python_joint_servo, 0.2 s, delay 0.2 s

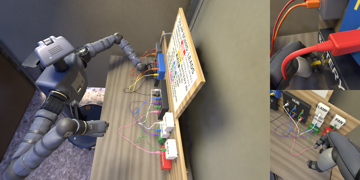R joints 142 84 -101 122 -68 82 -146, 385 -287 363, -7 25 -97, 96 26 0, 24, tips 15 20 125, 15 74 125, 7 43 74, -10 40 66, -21 39 60. L joints 91 55 -114 94 -139 85 -13, 606 454 63, 58 14 -81, 23 -97 0, 0, tips 16 -37 124, 16 -57 125, 7 -46 63, -11 -43 56, -22 -42 51. Torso joints 639. Base. Camera 580 -525 1116, -7 56 -83, 98 19 5
right.servo_j([2.472, 1.465, -1.755, 2.127, -1.195, 1.427, -2.552])
right.gripper.move(0.024)
right.move_thumb(0.015, 0.020, 0.125)
right.move_index(0.015, 0.074, 0.125)
right.move_middle(0.007, 0.043, 0.074)
right.move_ring(-0.010, 0.040, 0.066)
right.move_little(-0.021, 0.039, 0.060)
left.servo_j([1.583, 0.964, -1.989, 1.637, -2.430, 1.485, -0.219])
left.gripper.move(0.000)
left.move_thumb(0.016, -0.037, 0.124)
left.move_index(0.016, -0.057, 0.125)
left.move_middle(0.007, -0.046, 0.063)
left.move_ring(-0.011, -0.043, 0.056)
left.move_little(-0.022, -0.042, 0.051)
torso.move(0.639)
base.move(0.000, 0.000, 0.000)

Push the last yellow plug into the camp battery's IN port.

right.servo_j([2.469, 1.461, -1.758, 2.123, -1.197, 1.423, -2.553])
right.gripper.move(0.023)
right.move_index(0.015, 0.073, 0.125)
right.move_middle(0.007, 0.043, 0.075)
left.servo_j([1.570, 0.929, -1.981, 1.590, -2.412, 1.495, -0.209])
left.move_thumb(0.020, -0.069, 0.108)
left.move_index(0.022, -0.026, 0.108)
left.move_ring(-0.011, -0.043, 0.055)
left.move_little(-0.021, -0.041, 0.051)
